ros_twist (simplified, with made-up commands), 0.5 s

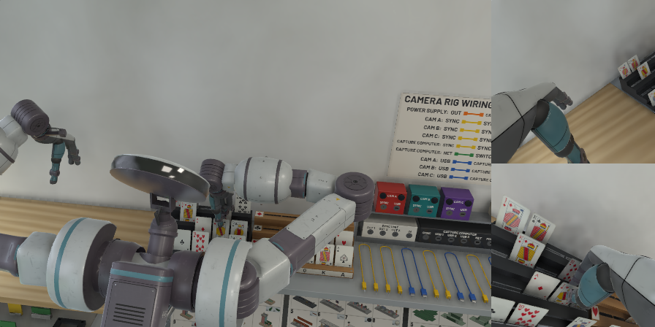R 624 -50 109, -5 -7 -100, 99 -15 -4, 0, tips 21 45 154, 24 71 155, 9 54 93. L 490 450 305, 0 0 -100, -100 0 0, 119, tips 21 14 152, 30 -130 154, 6 -130 154. Camera -953 -417 1117, 88 16 -44, 20 -98 4

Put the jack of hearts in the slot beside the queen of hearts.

right_twist: {linear: {x: -0.002, y: 0.000, z: -0.002}, angular: {x: 0.00, y: 0.00, z: 0.00}}
right_gripper: {position: 0.000}
right_thumb: {thumb_x: 0.000, thumb_y: 0.011, thumb_z: -0.003}
right_index: {index_x: 0.001, index_y: -0.012, index_z: -0.002}
right_middle: {middle_x: 0.000, middle_y: 0.000, middle_z: -0.007}
left_twist: {linear: {x: 0.000, y: 0.000, z: 0.000}, angular: {x: 0.00, y: 0.00, z: 0.00}}
left_gripper: {position: 0.119}
left_thumb: {thumb_x: 0.000, thumb_y: 0.000, thumb_z: 0.000}
left_index: {index_x: 0.000, index_y: 0.000, index_z: 0.000}
left_middle: {middle_x: 0.000, middle_y: 0.000, middle_z: 0.000}
